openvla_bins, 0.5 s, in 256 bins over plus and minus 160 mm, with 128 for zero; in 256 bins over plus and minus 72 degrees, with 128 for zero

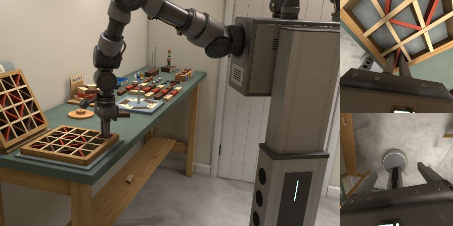R 488 -289 1644, -5 95 30, 98 -1 18, 110. L -233 84 1265, -5 95 30, -48 -29 83, 15. Base. Camera 505, 5 -95 -30

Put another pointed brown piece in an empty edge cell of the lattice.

128 128 128 128 128 128 255 123 91 126 129 105 121 34 128 128 128
